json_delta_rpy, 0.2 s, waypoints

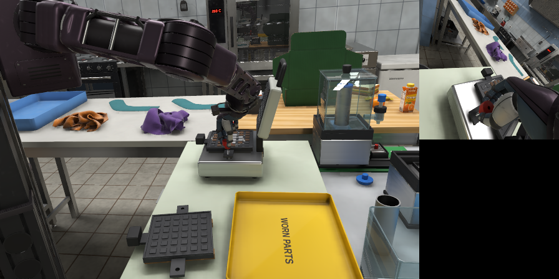R 457 -184 973, 0 0 -100, 13 99 0, 19, tips 13 23 104, 21 52 105, 6 55 105, -8 33 52, -18 33 46. Base. Camera 35 -906 1335, 42 82 -39, 88 -48 -7

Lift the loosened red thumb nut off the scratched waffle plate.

{"arm": {"position": {"x": -23.3, "y": 11.2, "z": 5.5}, "rotation": {"roll": 0.1, "pitch": 0.0, "yaw": -4.0}, "grip": 0.04, "thumb": {"thumb_x": 1.6, "thumb_y": 17.9, "thumb_z": -5.3}, "index": {"index_x": -1.6, "index_y": -8.2, "index_z": -2.6}, "middle": {"middle_x": -0.4, "middle_y": -9.0, "middle_z": -3.5}, "ring": {"ring_x": -0.1, "ring_y": 0.1, "ring_z": -0.9}, "little": {"little_x": 0.2, "little_y": 0.0, "little_z": -1.5}}}
